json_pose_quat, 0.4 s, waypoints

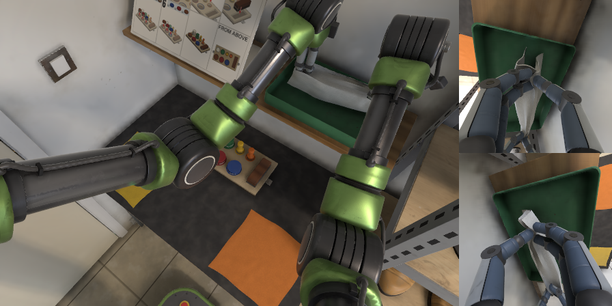R 786 -85 517, 20 0 -98, -97 12 -19, 0, tips 0 -12 143, 12 4 144, -12 2 145. L 785 100 517, 19 0 -98, 97 13 19, 0, tips 0 4 145, 12 -14 144, -12 -9 146. Base. Camera 210 -66 991, 43 30 -85, 59 -81 1
{"right": {"position": [0.786, -0.085, 0.517], "rotation": [0.074, -0.662, 0.743, -0.065], "gripper": 0.000, "thumb": [0.000, -0.012, 0.143], "index": [0.012, 0.004, 0.144], "middle": [-0.012, 0.002, 0.145]}, "left": {"position": [0.785, 0.100, 0.517], "rotation": [0.072, 0.658, 0.747, 0.066], "gripper": 0.000, "thumb": [0.000, 0.004, 0.145], "index": [0.012, -0.014, 0.144], "middle": [-0.012, -0.009, 0.146]}, "base": [0.000, 0.000, 0.000]}

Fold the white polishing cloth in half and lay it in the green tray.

{"right": {"position": [0.754, -0.087, 0.536], "rotation": [0.044, -0.664, 0.746, -0.039], "thumb": [0.000, -0.003, 0.139], "index": [0.012, -0.001, 0.141], "middle": [-0.012, -0.008, 0.140]}, "left": {"position": [0.754, 0.101, 0.536], "rotation": [0.044, 0.660, 0.749, 0.039], "thumb": [0.000, -0.010, 0.137], "index": [0.012, -0.007, 0.142], "middle": [-0.012, 0.005, 0.141]}}
